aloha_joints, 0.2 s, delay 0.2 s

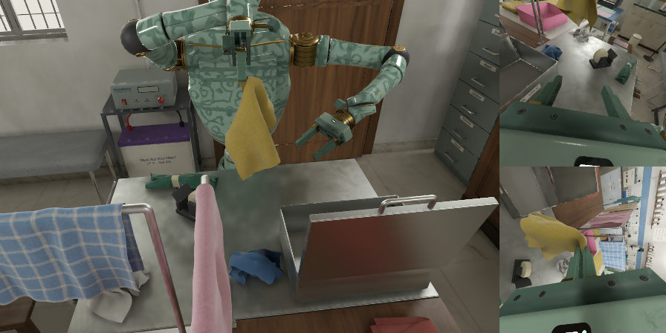R joints 125 9 -79 95 102 -120 31, 552 17 462, 82 0 -57, 57 1 82, 3. L joints 89 79 -93 121 136 -29 -48, 476 203 205, 40 -80 -44, -90 -45 -1, 75. Torso joints 291. Base. Camera 1322 26 769, -81 0 -59, 2 100 -3
[1.557, 1.372, -1.631, 2.112, 2.381, -0.498, -0.830, 0.68, 2.175, 0.160, -1.381, 1.651, 1.776, -2.093, 0.544, 0.03, 0.291, 0.000, 0.000, 0.000]

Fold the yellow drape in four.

[1.159, 1.286, -1.346, 2.164, 2.548, -0.117, -1.304, 0.58, 2.175, 0.160, -1.381, 1.651, 1.775, -2.093, 0.545, 0.04, 0.291, 0.000, 0.000, 0.000]
